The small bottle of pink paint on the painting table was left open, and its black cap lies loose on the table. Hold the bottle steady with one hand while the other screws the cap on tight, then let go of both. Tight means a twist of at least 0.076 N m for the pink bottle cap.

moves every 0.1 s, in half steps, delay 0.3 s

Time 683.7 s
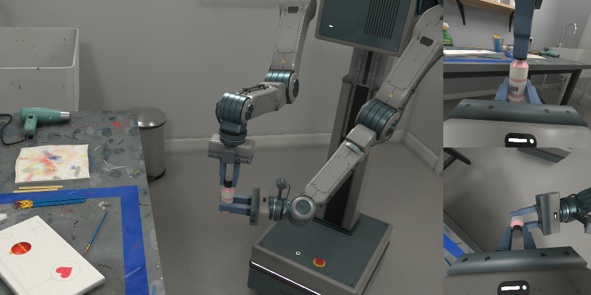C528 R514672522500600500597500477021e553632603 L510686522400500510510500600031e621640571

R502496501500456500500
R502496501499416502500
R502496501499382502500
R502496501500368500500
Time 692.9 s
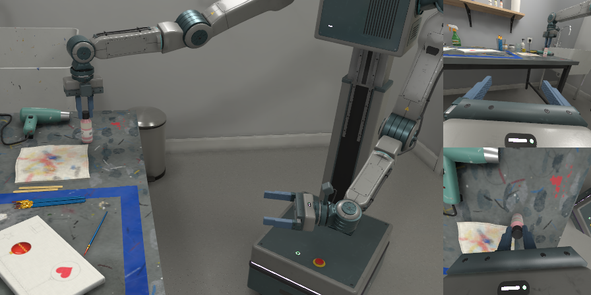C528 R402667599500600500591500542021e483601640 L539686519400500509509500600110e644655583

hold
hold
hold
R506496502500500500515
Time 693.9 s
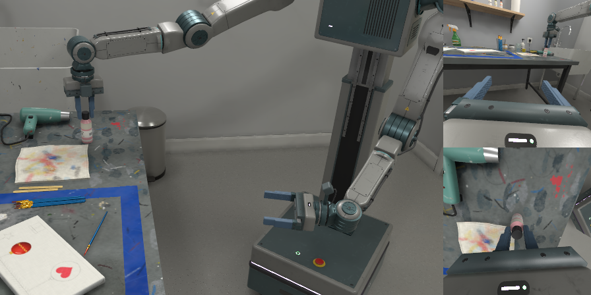C528 R403667599500600500591500542036e483602640 L539686519400500509509500600110e644655583

R504474501500500500540
R504450501500500500540
R504422501500500500534
R506406502
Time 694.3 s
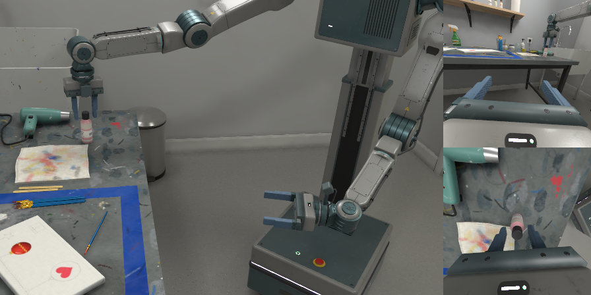C528 R402667599500600500591500542057e483601640 L539686519400500509509500600110e644655583

R506402502
R506416502
R506436502
R504458501
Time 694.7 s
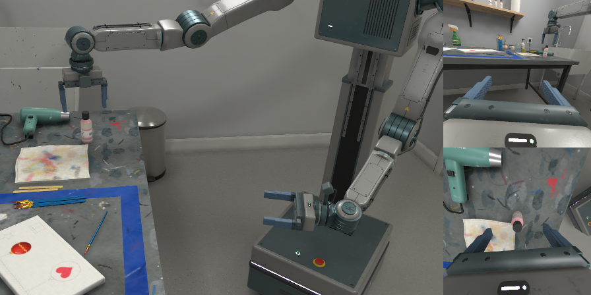C528 R402656599500600500591500542110e482602643 L539686519400500509509500600110e644655583

hold
hold
hold
hold
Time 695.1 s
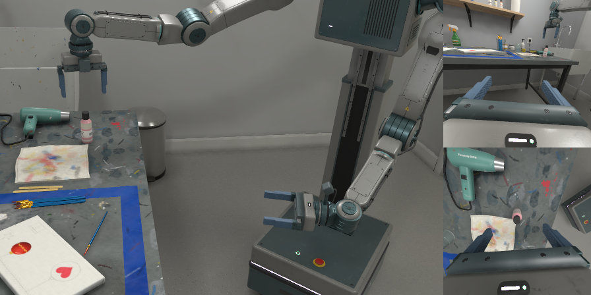C528 R403647599500600500591500542110e482601643 L539686519400500509509500600110e644655583

hold
hold
hold
R506496500
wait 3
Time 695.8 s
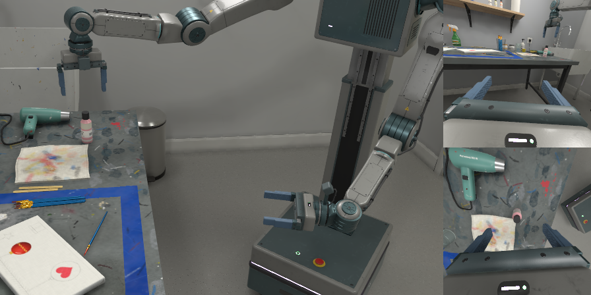C528 R403646599500600500591500542110e482600643 L539686519400500509509500600110e644655583

hold
hold
hold
hold
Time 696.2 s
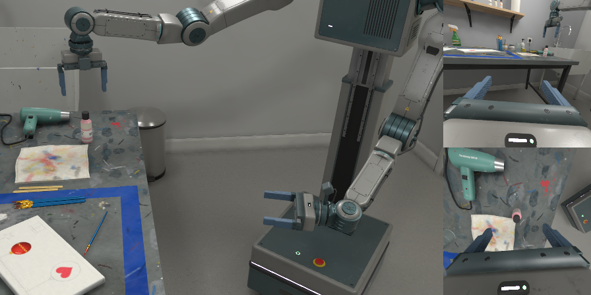C528 R403646599500600500591500542110e482601643 L539686519400500509509500600110e644655583

hold
hold
hold
hold
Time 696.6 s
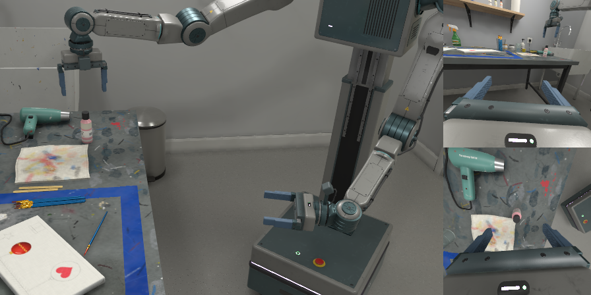C528 R403646599500600500591500542110e482601643 L539686519400500509509500600110e644655583

done
